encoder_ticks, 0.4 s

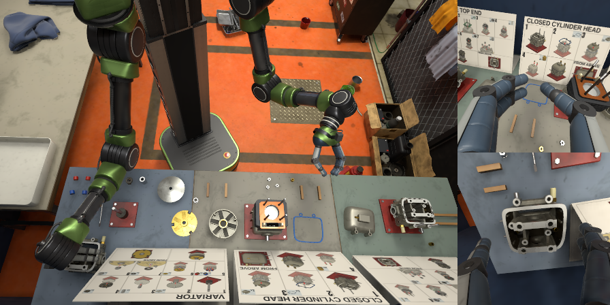R joints 41 33 81 -40 -103 -112, 470 -654 116, 0 0 -100, 53 85 0, 126, tips 0 -75 146, 12 74 147, -12 74 147. L joints 19 16 111 71 -96 53, 656 222 262, 85 -33 -41, -37 -93 -1, 18, tips 0 18 146, 12 -17 147, -12 -17 146. Torso joints 587. Base. Camera 740 -253 1080, -34 23 -91, 48 88 4
2517,2424,2971,1588,880,770,126,0,-75,146,12,74,147,-12,74,147,2266,2227,3315,2858,956,2651,18,0,18,146,12,-17,147,-12,-17,146,587,0,0,2048

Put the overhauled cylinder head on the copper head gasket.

2514,2419,2964,1589,888,781,126,0,-75,146,12,74,147,-12,74,147,2266,2227,3315,2858,956,2651,18,0,18,146,12,-17,147,-12,-17,146,587,0,0,2048
